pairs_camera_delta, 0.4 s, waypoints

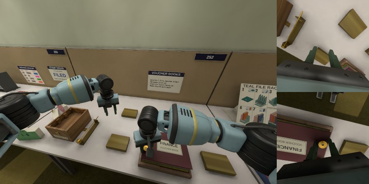R 38 275 448, 0 86 52, -97 13 -21, 34. L -169 129 573, 1 86 52, 97 -13 21, 40. Base. Head 12 31. Camera 1335, 0 -86 -52

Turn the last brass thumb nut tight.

R: position x=+0 y=+0 z=+0 rotation rx=+0.1 ry=-38.0 rz=-23.3 grip=-34 | head pan=+0.1 tilt=-0.1
